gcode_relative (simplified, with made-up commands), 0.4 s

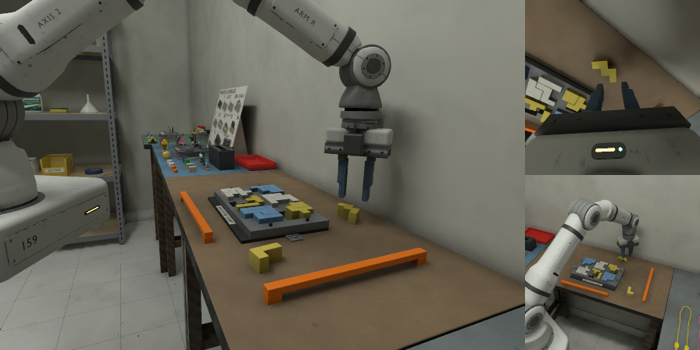R 702 120 63, 1 0 -100, 92 -39 1, 33. Camera 583 -454 221, -9 97 -22, 99 10 2

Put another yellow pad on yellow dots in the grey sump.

G91 G1 X2.0 Y0.7 Z-4.2 A-0.1 B0.3 C-1.0 S28.2
